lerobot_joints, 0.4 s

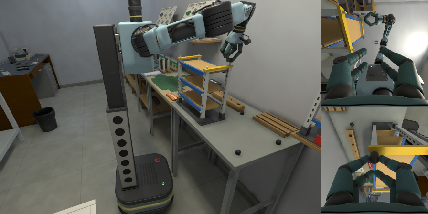R joints 110 39 -100 86 -62 85 36, 510 -131 1150, -4 26 -97, -98 -18 0, 15, tips 18 -16 131, 19 15 130, -19 6 128, -19 -7 127. L joints -35 53 47 123 -28 77 -71, 330 255 1220, 17 -99 -1, -3 -2 100, 31, tips 19 23 131, 19 -23 131, -19 -23 131, -19 23 130. Torso joints 771. Base. Camera -7 -956 1350, 15 87 -47, 98 -19 -3
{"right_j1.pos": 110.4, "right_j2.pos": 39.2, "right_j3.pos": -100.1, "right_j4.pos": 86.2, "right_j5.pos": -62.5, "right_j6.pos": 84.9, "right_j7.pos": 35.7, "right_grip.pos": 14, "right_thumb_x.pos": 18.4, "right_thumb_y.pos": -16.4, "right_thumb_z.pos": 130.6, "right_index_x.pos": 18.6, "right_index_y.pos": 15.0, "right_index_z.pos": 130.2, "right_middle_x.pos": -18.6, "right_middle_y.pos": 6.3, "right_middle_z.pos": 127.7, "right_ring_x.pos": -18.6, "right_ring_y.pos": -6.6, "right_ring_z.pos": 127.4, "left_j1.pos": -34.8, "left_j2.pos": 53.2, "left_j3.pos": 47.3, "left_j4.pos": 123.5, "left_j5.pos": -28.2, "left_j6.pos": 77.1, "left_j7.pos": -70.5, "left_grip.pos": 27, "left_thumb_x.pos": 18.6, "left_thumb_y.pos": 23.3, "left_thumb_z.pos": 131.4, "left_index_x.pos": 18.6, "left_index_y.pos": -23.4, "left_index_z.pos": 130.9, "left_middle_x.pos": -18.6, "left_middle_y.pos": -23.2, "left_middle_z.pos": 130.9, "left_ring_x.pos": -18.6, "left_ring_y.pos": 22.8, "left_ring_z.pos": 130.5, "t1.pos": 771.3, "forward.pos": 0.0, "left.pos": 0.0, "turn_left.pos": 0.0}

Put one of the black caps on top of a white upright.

{"right_j1.pos": 109.1, "right_j2.pos": 39.7, "right_j3.pos": -100.7, "right_j4.pos": 87.2, "right_j5.pos": -63.5, "right_j6.pos": 83.3, "right_j7.pos": 35.6, "right_grip.pos": 1, "right_thumb_x.pos": 18.4, "right_thumb_y.pos": -7.8, "right_thumb_z.pos": 127.9, "right_index_x.pos": 18.6, "right_index_y.pos": 2.6, "right_index_z.pos": 125.6, "right_middle_x.pos": -18.6, "right_middle_y.pos": 3.3, "right_middle_z.pos": 125.4, "right_ring_x.pos": -18.6, "right_ring_y.pos": -2.9, "right_ring_z.pos": 125.9, "left_j1.pos": -34.8, "left_j2.pos": 53.2, "left_j3.pos": 47.3, "left_j4.pos": 123.5, "left_j5.pos": -28.2, "left_j6.pos": 77.1, "left_j7.pos": -70.5, "left_grip.pos": 27, "left_thumb_x.pos": 18.6, "left_thumb_y.pos": 23.3, "left_thumb_z.pos": 131.4, "left_index_x.pos": 18.6, "left_index_y.pos": -24.1, "left_index_z.pos": 130.8, "left_middle_x.pos": -18.6, "left_middle_y.pos": -23.3, "left_middle_z.pos": 130.8, "left_ring_x.pos": -18.6, "left_ring_y.pos": 23.4, "left_ring_z.pos": 130.3, "t1.pos": 771.3, "forward.pos": 0.0, "left.pos": 0.1, "turn_left.pos": 0.0}
